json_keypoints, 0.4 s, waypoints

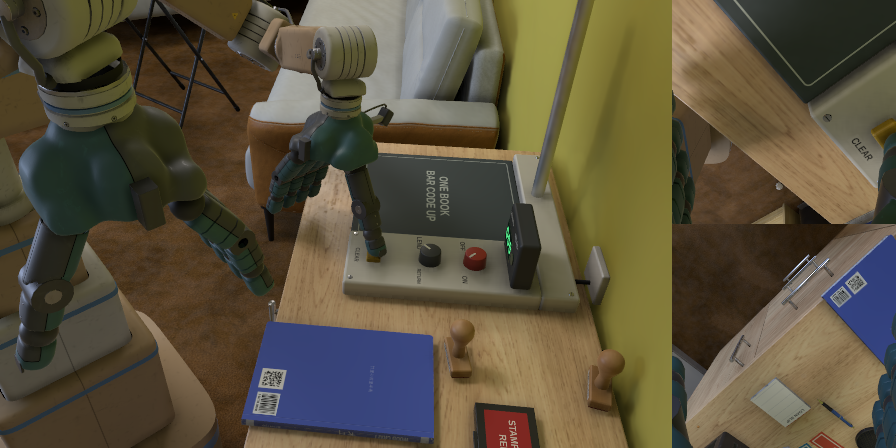R 654 34 289, 0 0 -100, 0 100 0, 156, tips 0 -96 181, 43 93 184, 14 93 184, -14 93 184, -43 93 184. L 443 410 58, 4 -12 -99, 99 11 3, 156, tips 0 97 180, 43 -93 183, 14 -93 183, -14 -93 183, -43 -93 183. Camera 1063 -74 681, -61 48 -63, 62 78 0
{"right": {"points": [654.3, 34.2, 409.1, 653.9, -54.3, 289.3, 654.1, 122.1, 288.9], "thumb": [0.0, -95.8, 180.6], "index": [42.7, 92.9, 183.7], "middle": [14.2, 92.9, 183.7], "ring": [-14.2, 92.9, 183.7], "little": [-42.7, 92.9, 183.7]}, "left": {"points": [437.9, 424.3, 176.6, 530.2, 419.5, 59.8, 354.9, 400.5, 55.3], "thumb": [0.0, 96.7, 180.5], "index": [42.7, -93.3, 183.5], "middle": [14.2, -93.3, 183.5], "ring": [-14.2, -93.3, 183.5], "little": [-42.7, -93.3, 183.5]}}

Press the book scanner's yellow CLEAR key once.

{"right": {"points": [654.7, 34.6, 408.5, 654.3, -54.0, 288.8, 654.4, 122.4, 288.2]}, "left": {"points": [443.0, 421.9, 199.2, 534.4, 417.1, 81.6, 359.0, 398.1, 78.5], "thumb": [0.0, 96.5, 180.8]}}
